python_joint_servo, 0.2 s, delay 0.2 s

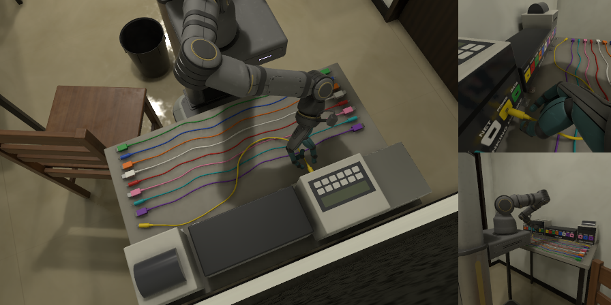R joints 32 75 67 116 57 -87 20, 510 95 56, 67 20 -72, 0 -96 -27, 12, tips 13 22 105, 13 56 105, 5 37 64. Torso joints 576. Base. Camera 732 -175 974, -34 9 -94, 37 93 -5
arm.servo_j([0.552, 1.314, 1.162, 2.021, 1.000, -1.519, 0.350])
arm.gripper.move(0.012)
arm.move_thumb(0.013, 0.022, 0.105)
arm.move_index(0.013, 0.056, 0.105)
arm.move_middle(0.005, 0.037, 0.064)
torso.move(0.576)
base.move(0.000, 0.000, 0.000)

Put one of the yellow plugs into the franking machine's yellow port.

arm.servo_j([0.345, 1.315, 1.056, 1.897, 1.026, -1.695, 0.301])
arm.move_index(0.013, 0.057, 0.105)
arm.move_middle(0.005, 0.036, 0.063)
